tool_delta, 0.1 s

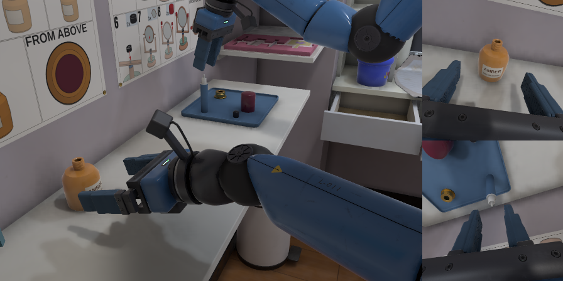R -16 225 870, -26 95 17, -54 0 -84, 36. L -149 304 473, -87 29 39, 41 0 91, 94. Base. Camera 358, 0 45 90, 100 1 0

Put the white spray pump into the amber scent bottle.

R502501508 L500500508 B500500500
